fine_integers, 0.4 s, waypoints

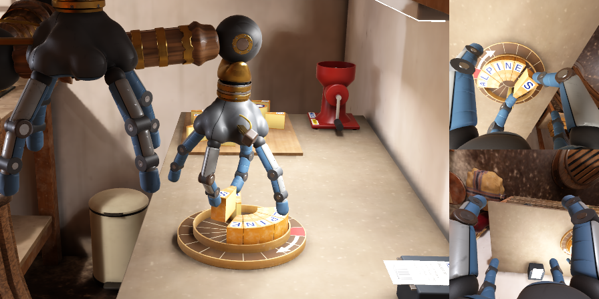R 757 -201 310, 0 0 -100, 0 100 0, 195, tips 0 -110 179, 109 0 179, 0 109 179, -109 0 179. L 660 188 124, -7 -1 -100, 17 -98 -1, 55, tips 0 38 178, 115 0 177, 0 -37 179, -115 0 177. Base. Camera 1370 -680 573, -60 73 -31, 77 64 1
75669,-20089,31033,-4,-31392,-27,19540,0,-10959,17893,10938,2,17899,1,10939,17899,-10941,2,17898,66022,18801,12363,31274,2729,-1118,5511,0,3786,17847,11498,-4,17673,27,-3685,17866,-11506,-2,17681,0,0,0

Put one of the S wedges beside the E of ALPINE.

75686,-20070,31028,-3,-31403,-13,19540,0,-10955,17894,10935,2,17900,1,10935,17900,-10935,2,17900,65831,18741,11849,31335,2511,-630,4063,0,3075,17601,11505,-4,17666,25,-2532,17455,-11515,-1,17673,-4,-2,-1
